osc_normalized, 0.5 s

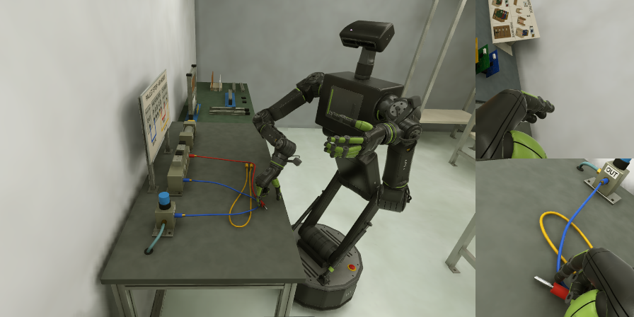R 500 57 861, -4 24 -97, 99 -11 -7, 49, tips 15 3 124, 15 90 125, 6 43 74, -10 40 66, -22 39 59. L 499 279 1260, 64 -76 13, -76 -60 25, 96, tips 15 12 123, 21 -106 124, 4 -106 125, -13 -107 122, -28 -104 102. Base. Camera 1083 716 1540, -47 -73 -49, -85 52 4

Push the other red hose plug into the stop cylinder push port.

[-0.120, -0.072, -0.002, -0.002, 0.005, 0.106, -0.02, 0.000, 0.000, 0.000, -0.004, 0.007, 0.000, 0.000, 0.000, 0.000, 0.000, 0.000, 0.000, 0.000, 0.000, 0.000, 0.000, 0.000, 0.000, 0.000, 0.000, 0.000, -1.00, 0.000, 0.000, 0.000, 0.000, 0.000, 0.000, 0.000, 0.000, 0.000, 0.000, 0.000, 0.000, 0.000, 0.000, 0.000, 0.000, 0.000, 0.000]
